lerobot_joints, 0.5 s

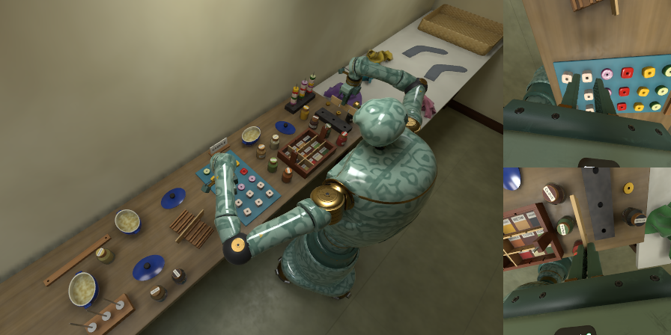R joints 91 77 -68 119 144 -131 -90, 388 -373 1073, 0 0 -100, 0 -100 0, 4. L joints 81 78 -69 115 131 -120 -30, 398 393 1015, -2 -1 -100, 95 -30 -2, 24. Torso joints 328. Base. Camera -43 697 1958, 41 -41 -82, -68 -73 2
{"right_j1.pos": 90.8, "right_j2.pos": 77.2, "right_j3.pos": -68.1, "right_j4.pos": 119.2, "right_j5.pos": 144.1, "right_j6.pos": -131.2, "right_j7.pos": -89.8, "right_grip.pos": 3, "left_j1.pos": 81.1, "left_j2.pos": 78.4, "left_j3.pos": -68.7, "left_j4.pos": 115.5, "left_j5.pos": 131.4, "left_j6.pos": -119.9, "left_j7.pos": -30.1, "left_grip.pos": 22, "t1.pos": 328.1, "forward.pos": 0.0, "left.pos": 0.0, "turn_left.pos": 0.0}

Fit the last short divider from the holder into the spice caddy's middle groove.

{"right_j1.pos": 90.8, "right_j2.pos": 77.2, "right_j3.pos": -68.1, "right_j4.pos": 119.2, "right_j5.pos": 144.1, "right_j6.pos": -131.3, "right_j7.pos": -89.7, "right_grip.pos": 0, "left_j1.pos": 78.1, "left_j2.pos": 82.3, "left_j3.pos": -66.9, "left_j4.pos": 95.6, "left_j5.pos": 127.0, "left_j6.pos": -116.7, "left_j7.pos": -37.1, "left_grip.pos": 22, "t1.pos": 328.1, "forward.pos": 0.0, "left.pos": 0.0, "turn_left.pos": 0.0}
